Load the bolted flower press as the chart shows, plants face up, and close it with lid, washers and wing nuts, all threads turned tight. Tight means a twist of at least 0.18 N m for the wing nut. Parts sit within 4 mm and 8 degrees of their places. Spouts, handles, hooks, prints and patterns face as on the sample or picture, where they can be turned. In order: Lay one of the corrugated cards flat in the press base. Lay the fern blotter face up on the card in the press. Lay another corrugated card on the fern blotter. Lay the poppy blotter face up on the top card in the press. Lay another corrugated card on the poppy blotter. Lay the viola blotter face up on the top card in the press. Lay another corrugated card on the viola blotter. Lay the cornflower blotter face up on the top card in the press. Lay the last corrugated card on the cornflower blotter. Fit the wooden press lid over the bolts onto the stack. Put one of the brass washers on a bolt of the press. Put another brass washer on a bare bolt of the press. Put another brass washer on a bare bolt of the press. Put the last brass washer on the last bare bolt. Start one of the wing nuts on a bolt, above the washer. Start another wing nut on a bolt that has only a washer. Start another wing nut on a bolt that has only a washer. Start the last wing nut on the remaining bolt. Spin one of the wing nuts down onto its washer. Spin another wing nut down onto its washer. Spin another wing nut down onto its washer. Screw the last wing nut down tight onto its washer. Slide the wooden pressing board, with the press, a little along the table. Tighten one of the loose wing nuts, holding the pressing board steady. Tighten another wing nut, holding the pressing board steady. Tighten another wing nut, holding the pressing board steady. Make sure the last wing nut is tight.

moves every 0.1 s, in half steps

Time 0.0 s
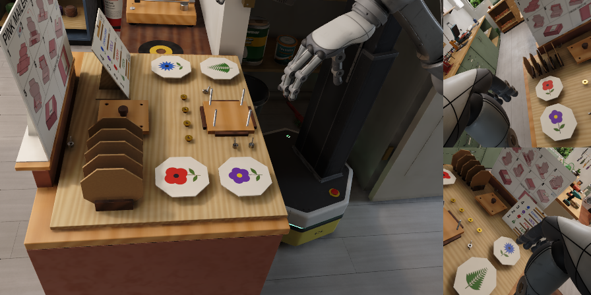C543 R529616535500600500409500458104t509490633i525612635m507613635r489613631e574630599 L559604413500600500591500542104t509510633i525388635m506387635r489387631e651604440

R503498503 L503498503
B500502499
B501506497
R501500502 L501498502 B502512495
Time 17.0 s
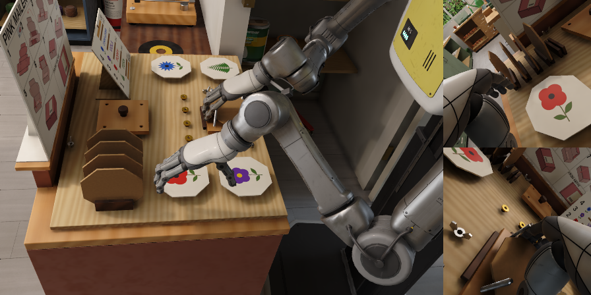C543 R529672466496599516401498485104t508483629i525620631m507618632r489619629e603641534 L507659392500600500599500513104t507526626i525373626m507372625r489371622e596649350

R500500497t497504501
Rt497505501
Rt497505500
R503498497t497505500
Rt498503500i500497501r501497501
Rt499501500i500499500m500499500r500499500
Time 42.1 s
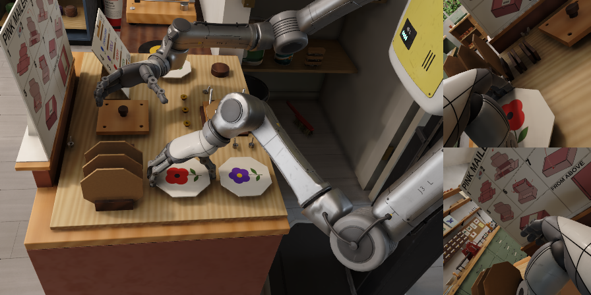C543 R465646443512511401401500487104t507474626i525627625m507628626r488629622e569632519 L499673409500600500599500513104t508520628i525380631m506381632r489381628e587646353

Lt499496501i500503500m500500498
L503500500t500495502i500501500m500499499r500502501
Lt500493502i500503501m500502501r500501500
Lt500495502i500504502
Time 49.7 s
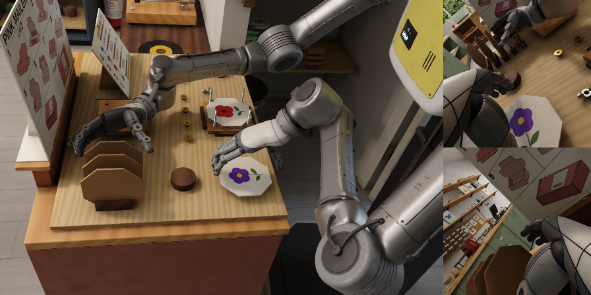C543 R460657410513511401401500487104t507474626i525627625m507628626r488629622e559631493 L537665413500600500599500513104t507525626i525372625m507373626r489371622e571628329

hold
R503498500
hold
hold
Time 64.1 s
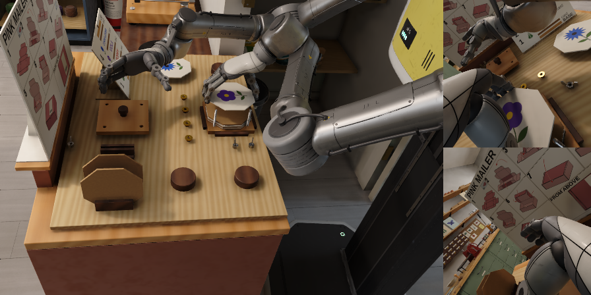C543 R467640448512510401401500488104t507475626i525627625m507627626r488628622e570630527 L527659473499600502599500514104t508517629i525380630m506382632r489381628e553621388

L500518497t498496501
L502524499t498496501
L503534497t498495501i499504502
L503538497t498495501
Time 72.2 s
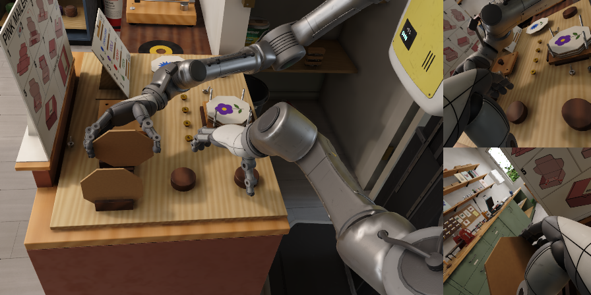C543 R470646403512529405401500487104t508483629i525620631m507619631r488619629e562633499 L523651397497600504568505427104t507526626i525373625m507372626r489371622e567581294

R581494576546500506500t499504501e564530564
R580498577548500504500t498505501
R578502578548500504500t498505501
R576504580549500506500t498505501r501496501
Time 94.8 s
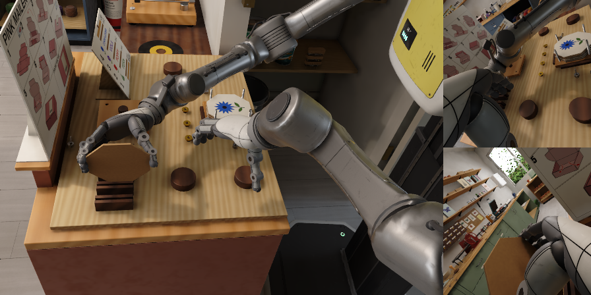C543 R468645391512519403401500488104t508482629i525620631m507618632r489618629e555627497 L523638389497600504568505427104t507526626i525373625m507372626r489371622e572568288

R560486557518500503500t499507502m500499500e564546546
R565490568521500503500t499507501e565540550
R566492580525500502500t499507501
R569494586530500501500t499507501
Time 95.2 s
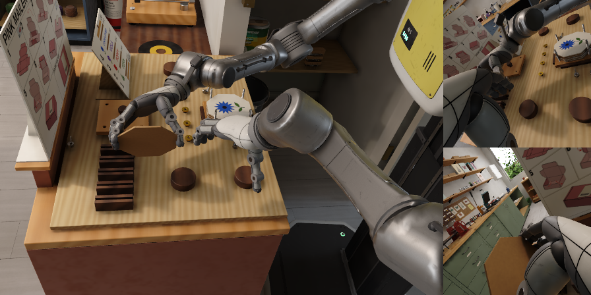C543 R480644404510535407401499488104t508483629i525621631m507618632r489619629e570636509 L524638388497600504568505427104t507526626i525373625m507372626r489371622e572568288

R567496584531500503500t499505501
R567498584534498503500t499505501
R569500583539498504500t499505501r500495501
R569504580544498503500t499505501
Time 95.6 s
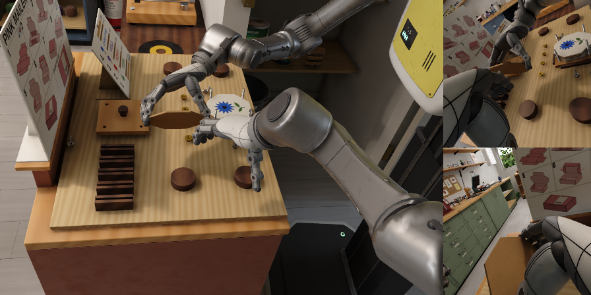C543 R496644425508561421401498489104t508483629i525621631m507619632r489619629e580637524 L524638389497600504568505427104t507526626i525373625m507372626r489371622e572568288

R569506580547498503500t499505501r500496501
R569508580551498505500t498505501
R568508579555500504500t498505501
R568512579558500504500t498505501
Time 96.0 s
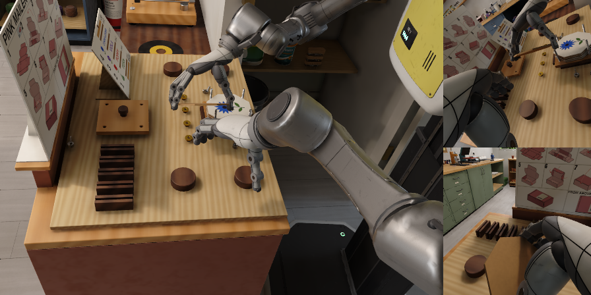C543 R508646441504583445401498488104t508483629i525621631m507619632r489619629e585632538 L524638389497600504568505427104t507526626i525373625m507372626r489371622e572568288

R567514577561498504500t498505501
R568516576562498506500t498506501e495468535
R566520573561500504500t498506501e496474527
R558530566554500502500t498506501r501496501e502488514
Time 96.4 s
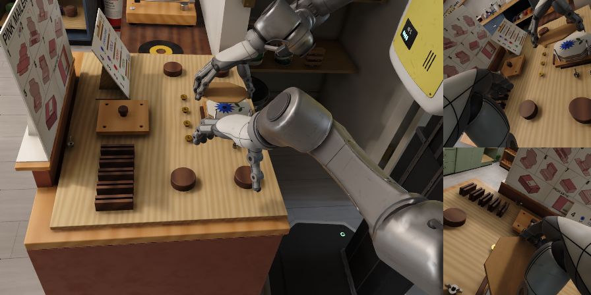C543 R523651461498599490401496487104t508483629i525621631m507619632r489619629e587626546 L524638389497600504568505427104t507526626i525373625m507372626r489371622e572568288

R546538553545500501500t498505501e506498508
R527540532528500500500t498505501
R511534514t498505501r500496501
R504520505504500499500t498506501
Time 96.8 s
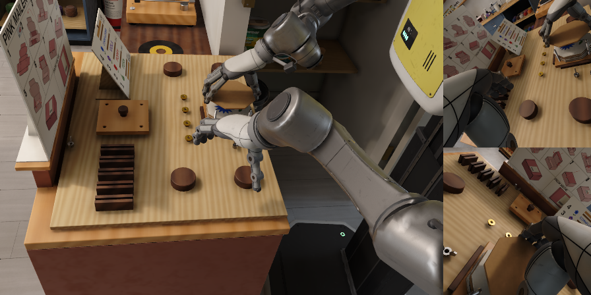C543 R528659467497600507401498486104t508483629i525621631m507619632r489619629e589626547 L524638389497600504568505427104t507526626i525373625m507372626r489371622e572568288

Rt498506501
R501500502502500499500t498506501m500499500
Rt498505501
Rt498505501
Rt498505501
Rt498506501
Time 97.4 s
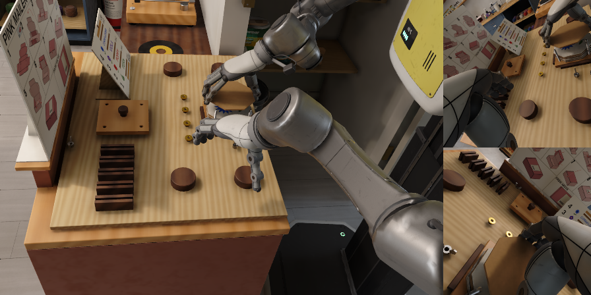C543 R528659467497600508401498486104t508483629i525621631m507619632r489619629e589627547 L524638389497600504568505427104t507526626i525373625m507372626r489371622e572568288

Rt498506501
R502500499t498506501
Rt498505501
Rt498505501
R501498502t498505501
Rt498506501
R504502502500500503500t498506501
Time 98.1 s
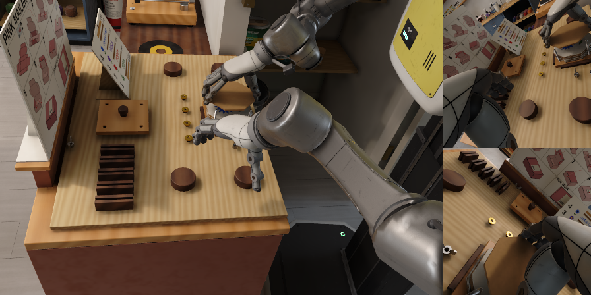C543 R528659467497600507401498486104t508483629i525621631m507619632r489619629e589627547 L524638389497600504568505427104t507526626i525373625m507372626r489371622e572568288

R504506502499500506500t498506501
R504512502498500504500t497505501
R504516502t497505501
R503524500500500503500t497505501
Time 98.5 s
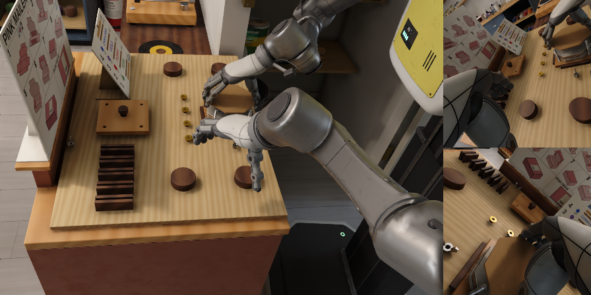C543 R528662467495600507401496486104t508483629i525621631m507619632r489619629e592628547 L524638389497600504568505427104t507526626i525373625m507372626r489371622e572568288

R500530500t497506501
R503530500t497506501
R503524500t497506501
R503514500t497506501
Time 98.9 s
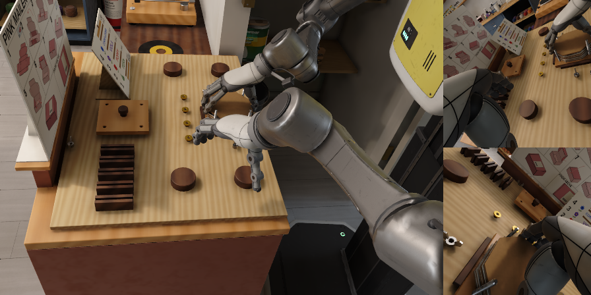C543 R528668467493600507401494486104t508483629i525621631m507619632r489619629e595629547 L524638389497600504568505427104t507526626i525373625m507372626r489371622e572568288

Rt497506501
Rt497506501
Rt497506501
Rt498505501i499494502
Rt499502500i500497501m500499500r500498501
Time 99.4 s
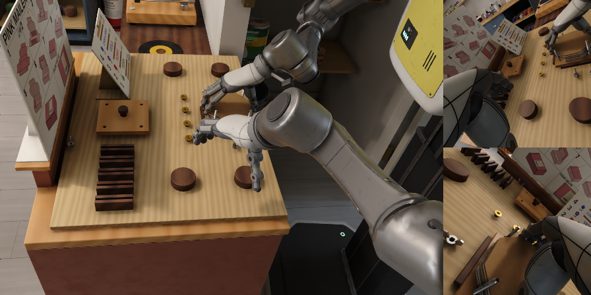C543 R528668467493600507401494486104t508483629i525621631m507620631r489619629e595630547 L524638389497600504568505427104t507526626i525373625m507372626r489371622e572568288

Rt500499500i500501500m500501500r500501500
hold
Rt500499499i500501499m500501499r500501499
Rm500501499r500501499
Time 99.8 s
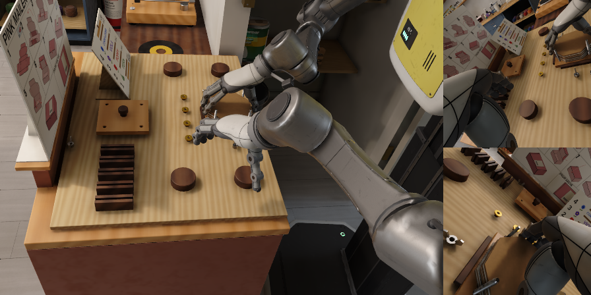C543 R528669467493600507401494486104t508481628i526623630m507621631r489620628e595630547 L523638389497600504568505427104t507526626i525373625m507372626r489371622e572568288

Rt500498499i500502498m500502498r500502498
Rt499494498i500506495m500506496r500506496
Rt499493498m500506496r500508494
Rt499496499r500506496
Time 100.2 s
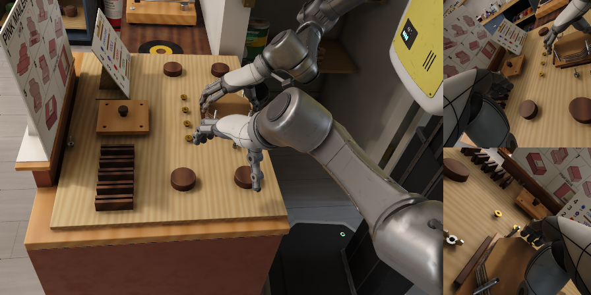C543 R528669467493600507401494486104t507475626i526628625m507627627r489627623e595630547 L524638389497600504568505427104t507526626i525373625m507372626r489371622e572568288

Ri499500500r500502498
R501480502e485492504
R500456500e475486505
R469450497
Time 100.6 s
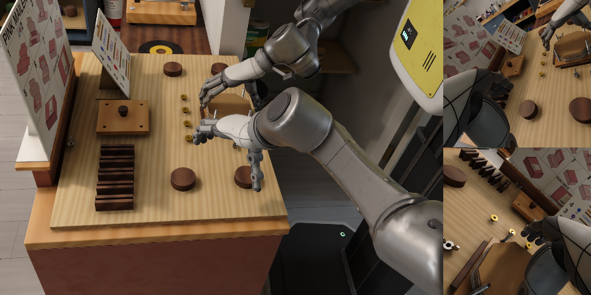C543 R528664467493600507401494486104t507475626i525627625m507628626r489628622e593628547 L524638389497600504568505427104t507526626i525373625m507372626r489371622e572568288

R427462493499500498500
R400474489497500497500
R392482489497500497500e423476476
R390486490496500498500e424472475
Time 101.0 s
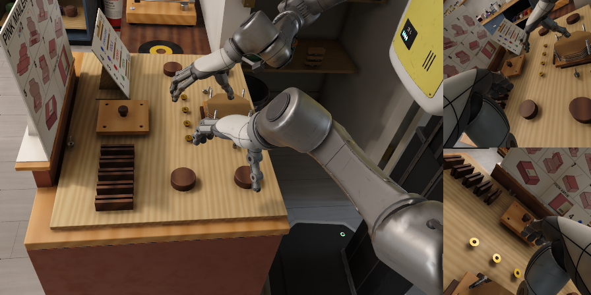C543 R505658464496600505401497486104t507475626i525627625m507628626r489628622e578624542 L523638389497600503568504427104t507526626i525373625m507372626r489371622e572568288

R391486491496500498500
R393486490496500498500
R390486490
R390488490496500501500
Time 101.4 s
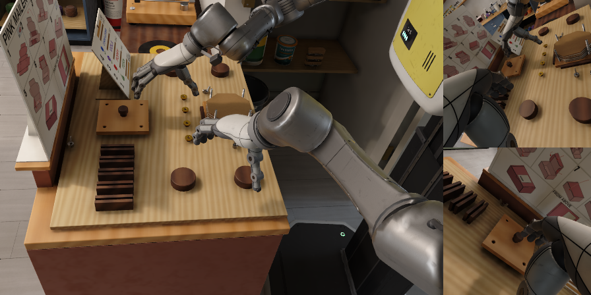C543 R481656461499600503401499486104t507475626i525627625m507628626r489628622e563619534 L524638389497600503568505427104t507526626i525373625m507372626r489371622e572568288

R390486490494500499500e435468456
R396492490e438466453
R401498491497500500500
R431510495
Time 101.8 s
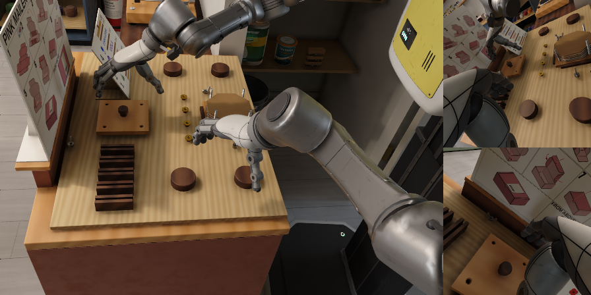C543 R459655458501600500401501486104t507475626i525627625m507628626r489628622e550611524 L523638389497600503568505427104t507526626i525373625m507372626r489371622e572568288

R465522498
R488522502
hold
hold
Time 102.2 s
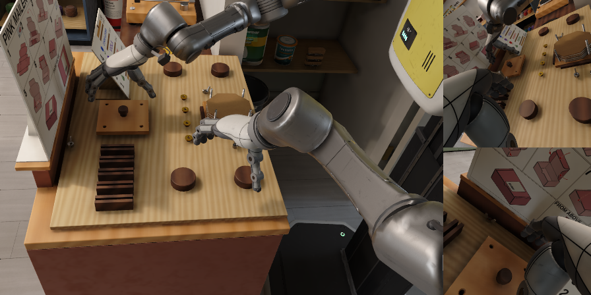C543 R456658458500600500401500486104t507475626i525627625m507628626r489628622e549612520 L524638389497600504568505427104t507526626i525373625m507372626r489371622e572568288

hold
Ri500499501m500498501r499499501
Rt501504501i500496503m500495503r499496503
Rt501507502i500492505m500492505r500492505
R503498500t501510504i500490506m500490506r500490506
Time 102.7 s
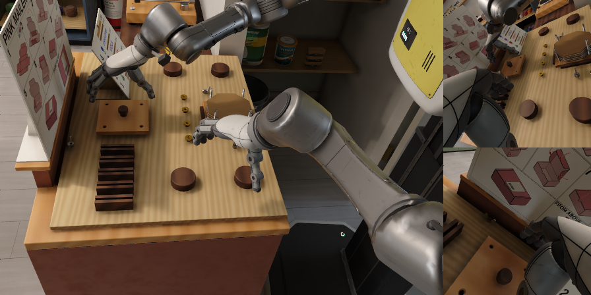C543 R456658458500600500401500486104t507479627i525623628m507623629r488624625e549612520 L523638389497600504568505427104t507526626i525373625m507372626r489371622e572568288

Rt501511506i500489507m500489506r500489506
Ri500489505m500489504r500489504
Rt500502501i500489503m500489502r500489502
Rt500500499i500490501m500489501r500490501
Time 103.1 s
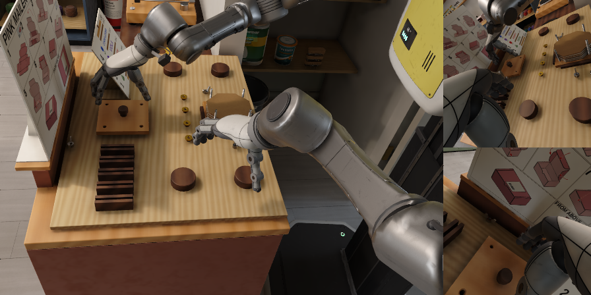C543 R456658458500600500401500486104t509488632i525609635m507609635r489609631e549612520 L523638389497600504568505427104t507526626i525373625m507372626r489371622e572568288

Rt500502501i500491500m500489500r500491500
Rt501506502i500491500m500490500r500490500
Rt501510502i500491500m500490500r500490500
Rt502510501i500490500m500490500r500489500
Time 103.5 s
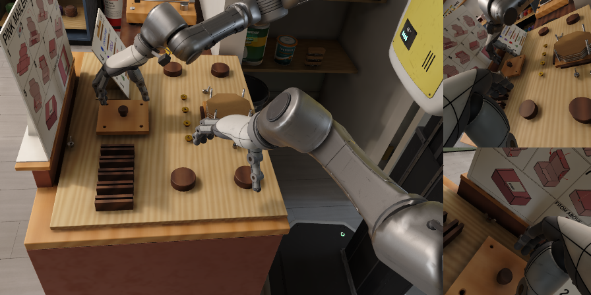C543 R456658458500600500401500486086t509494634i524596636m507595635r489597631e549612520 L524638389497600504568505427104t507526626i525373625m507372626r489371622e572568288

Rt501509500i500490500m500489500r500489500
Rt501509500i500489500m500489500r500489500
Rt502510500i500495500m500495500r500495500
Rt502510500i500495500m500496500r500495500
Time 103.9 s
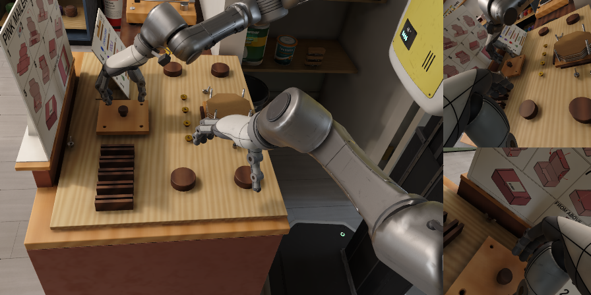C543 R456658458500600500401500486061t511506634i524584636m507583635r489584631e549612520 L523638389497600504568505427104t507526626i525373625m507372626r489371622e572568288

Rt502511500i500497500
Rt502511500r500498500
Rt500502500i500498500m500499500
Rt500499500i500499500
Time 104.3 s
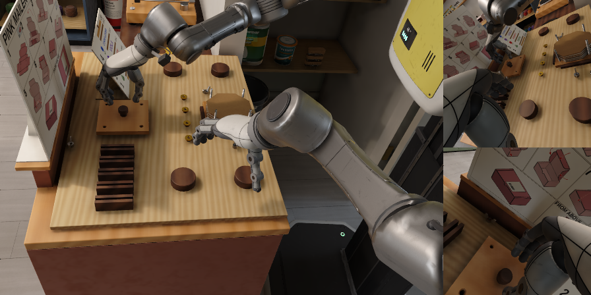C543 R456658458500600500401500486048t513517634i524581636m507581635r489581631e549612520 L523638389497600504568505427104t507526626i525373625m507372626r489371622e572568288

Rt500502500
Ri500499500
Rt500501500i501500500
R501506502t500502500
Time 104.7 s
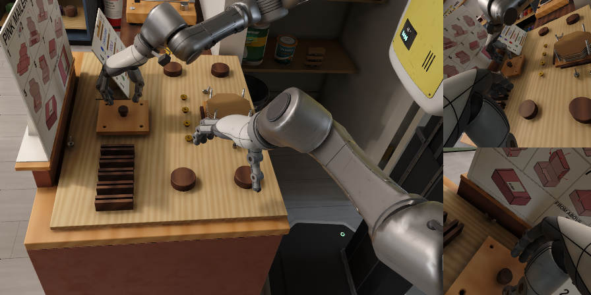C543 R456659458500600500401500486046t513519634i525580636m507580635r489581631e549612520 L524638389497600504568505427104t507526626i525373625m507372626r489371622e572568288

R501518502
R503528503
R504530502
R503526500
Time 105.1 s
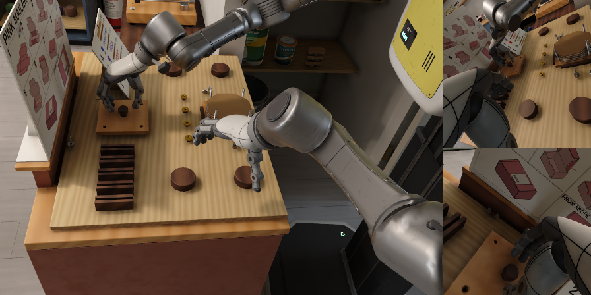C543 R456665458500600500401500486044t514520634i525581636m507580635r489581631e550614519 L523638389497600504568505427104t507526626i525373625m507372626r489371622e572568288

R503520500
R503510500
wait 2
Ri499499500m500499500
Rt501504500i499495500m500496500r500496500
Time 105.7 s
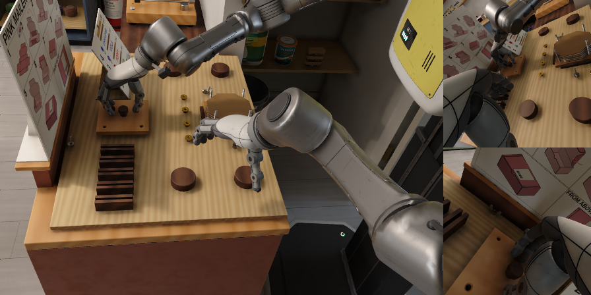C543 R456667458500600500401500486044t514520634i525581636m507580635r489581631e551615518 L524638389497600504568505427104t507526626i525373625m507372626r489371622e572568288

Rt501505500i500494500m500495500r500495500
Rt501505500i500494500m500495500r500495500
Rt501504500i500494500m500495500r500495500
Rt501504500i500494500m500495500r500495500
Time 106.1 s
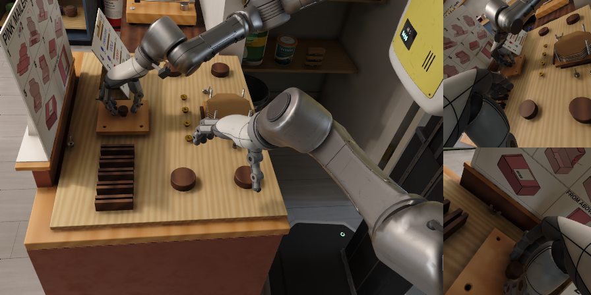C543 R456667458500600500401500486032t514526634i525573636m507574635r489575631e551615518 L523638389497600504568505427104t507526626i525373625m507372626r489371622e572568288

Rt501504500i500494500m500495500r500495500
Rt501504500i500494500m500495500r500495500
Rt501504500i500494500m500495500r500495500
Rt501504500i500499500m500494500r500495500
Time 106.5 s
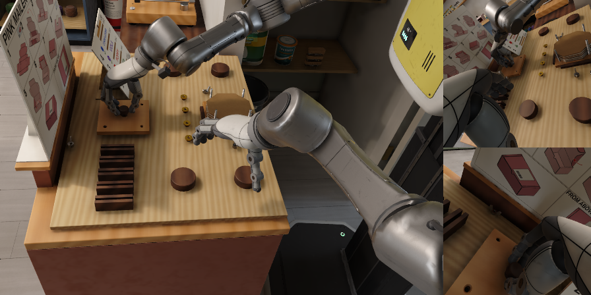C543 R456667458500600500401500486021t515530634i525566636m507568636r489569631e551615518 L523638389497600504568505427104t507526626i525373625m507372626r489371622e572568288

Rt500499500m500494500r500495500
Rt500506499i499495499m500499499r500494500
Rt501514496i499491497m500498497r500494500
Rt501514497m500498498
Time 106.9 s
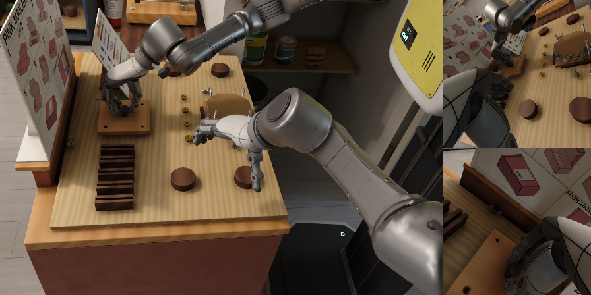C543 R456667458500600500401500486019t515530634i525565636m507566635r489562631e551615518 L524638389497600504568505427104t507526626i525373625m507372626r489371622e572568288

Rt501514496i499492497
Rt501514496m500496499
Rt501513496
Rt501513496i499491497
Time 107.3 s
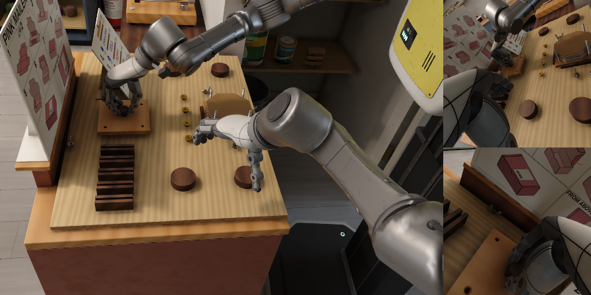C543 R456667458500600500401500486018t515532634i525565635m507566635r489560631e551615518 L524638389497600504568505427104t507526626i525373625m507372626r489371622e572568288

Rt501513496
R501484502t501513496
R503462503t501513496
R522442505t501514496i498491497
